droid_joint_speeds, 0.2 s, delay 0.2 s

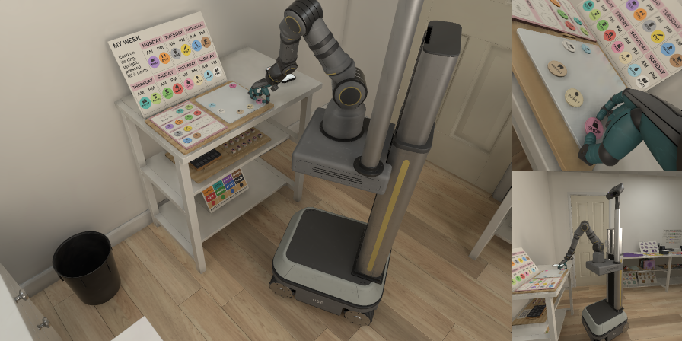R joints -17 32 -48 133 116 34 -122, 420 -142 17, 0 0 -100, 99 -11 0, 15, tips 14 20 90, 14 58 91, 5 38 54. Torso joints 501. Base. Camera -86 1085 877, 29 -67 -68, -92 -39 -1

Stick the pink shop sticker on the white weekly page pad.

[-0.61, -0.01, 0.23, -0.25, 0.63, -0.89, 0.46, 1.00, 0.000, 0.000, 0.000, 0.000, 0.000, 0.000, 0.000, 0.000, 0.000, 0.000, 0.000, 0.000, 0.00]
